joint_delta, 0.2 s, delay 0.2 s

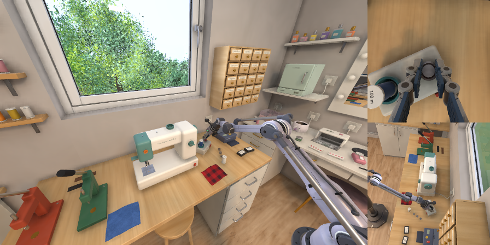R joints 12 62 117 9 58 163, 747 -124 93, 54 3 -84, 5 -100 0, 20. Camera 81 437 657, 79 -42 -45, -47 -88 0

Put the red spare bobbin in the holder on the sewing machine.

R486408421499497498495
